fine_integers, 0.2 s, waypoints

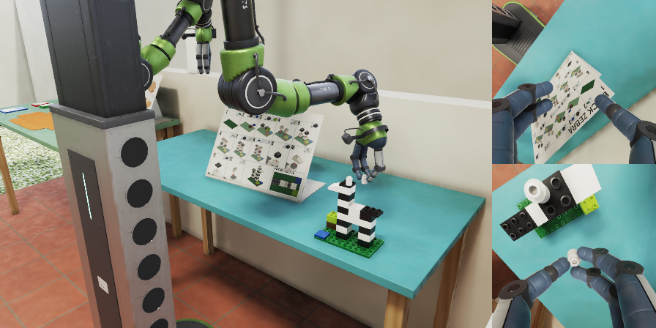R 421 -373 171, 3 5 -100, 38 92 5, 3, tips 0 -13 145, 12 12 147, -12 2 144. L 433 268 410, 0 0 -100, 79 61 0, 50, tips 0 34 145, 12 -33 146, -12 -33 146. Base. Camera -518 -814 581, 68 64 -35, 68 -73 -2
42075,-37281,17123,6022,30620,808,309,0,-1299,14466,1151,1207,14749,-1151,231,14403,43301,26841,41044,-13841,-28180,49,4981,0,3394,14545,1151,-3298,14627,-1152,-3296,14623,0,0,0

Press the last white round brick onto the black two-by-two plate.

37636,-37029,20938,5620,30713,1239,0,0,-701,14218,1151,149,14345,-1152,254,14394,43286,26829,41061,-13844,-28189,31,4967,0,3387,14550,1152,-3322,14627,-1152,-3320,14623,-17,-6,0
